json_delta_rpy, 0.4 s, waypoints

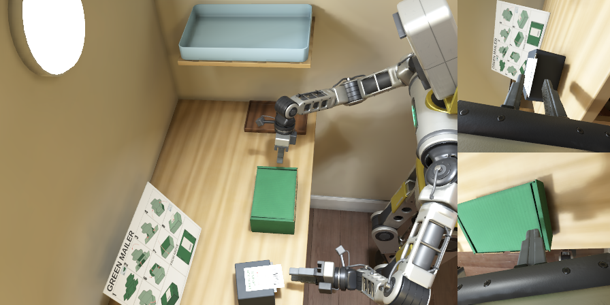R 494 -91 133, 11 24 -96, 1 -97 -24, 0. L 421 315 80, 99 -7 -14, -14 -3 -99, 30. Base. Camera 374 1007 1421, 18 -65 -74, -98 -15 -11

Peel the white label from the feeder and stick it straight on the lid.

{"right": {"position": {"x": 0.3, "y": 0.5, "z": 0.5}, "rotation": {"roll": 0.0, "pitch": 0.0, "yaw": 0.1}}, "left": {"position": {"x": 5.9, "y": 1.2, "z": -0.1}, "rotation": {"roll": -0.1, "pitch": 0.0, "yaw": 0.5}}, "base": {"forward": 0.2, "left": 0.0, "turn_left": 0.0}}
